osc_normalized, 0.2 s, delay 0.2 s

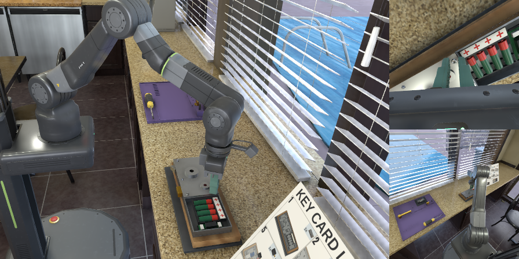R 511 -468 940, 0 0 -100, -46 -89 0, 14. Base. Camera 261 -1140 1544, 23 83 -51, 97 -24 5

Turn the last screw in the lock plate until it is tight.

[0.001, 0.000, -0.002, 0.002, 0.002, 0.613, 0.75, 0.000, 0.000, 0.000]
